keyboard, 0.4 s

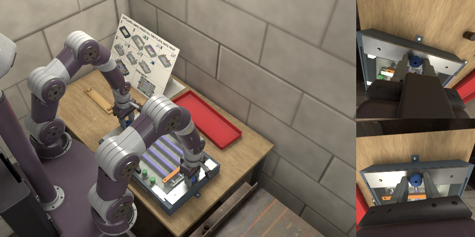R 45 1161 713, 0 100 0, -63 0 -78, 39. L -230 1162 997, 1 100 0, 63 0 78, 39. Base. Camera 1241, -1 75 66, 100 1 0

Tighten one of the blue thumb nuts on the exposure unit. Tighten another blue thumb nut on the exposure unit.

R> q8 x22 L> q8 x22
